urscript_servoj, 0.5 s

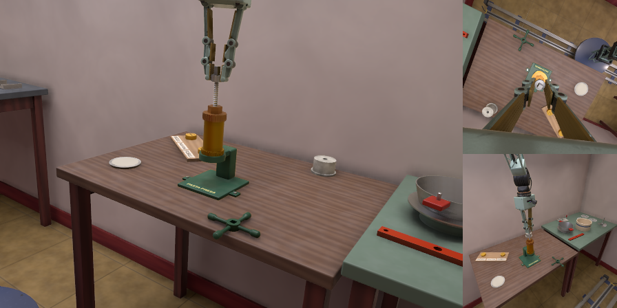R joints 55 36 106 -8 40 120, 425 -610 1078, -10 -2 -99, -21 98 1, 27. Torso joints 238. Camera -471 -1132 1198, 84 44 -31, 48 -87 7
servoj([0.9527, 0.6367, 1.8558, -0.1460, 0.7021, 2.0879])
rq_move(216)
set_torso([0.238])

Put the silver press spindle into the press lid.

servoj([0.9826, 0.6583, 1.8100, -0.0500, 0.7720, 2.8425])
rq_move(230)
